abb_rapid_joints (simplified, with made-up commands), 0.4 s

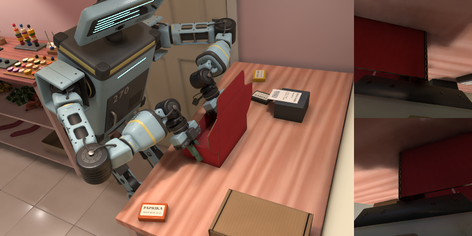R joints 100 33 -85 120 44 -90 85, 508 -106 885, 53 0 -85, 1 100 1, 10. L joints 115 35 -102 120 50 -79 91, 509 117 884, 52 -1 -85, 2 100 1, 15. Torso joints 404. Base. Camera 1003 -760 1672, -53 61 -59, 81 56 -15
T_ROB_R: MoveAbsJ [100.0,33.1,-85.3,119.5,44.0,-90.1,85.1], v10, fine, tool0;
T_ROB_R: g_MoveTo 10.0;
T_ROB_L: MoveAbsJ [115.1,34.8,-102.1,120.3,50.0,-78.7,91.2], v10, fine, tool0;
T_ROB_L: g_MoveTo 15.5;
Set_torso [404.2];
Set_base [0.0,0.0,0.0];

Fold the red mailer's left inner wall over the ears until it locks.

T_ROB_R: MoveAbsJ [101.3,33.0,-84.0,121.5,44.6,-92.7,86.1], v50, fine, tool0;
T_ROB_R: g_MoveTo 36.0;
T_ROB_L: MoveAbsJ [116.3,35.8,-100.8,122.6,49.7,-80.2,91.8], v40, fine, tool0;
T_ROB_L: g_MoveTo 35.5;
Set_base [0.0,0.1,0.0];
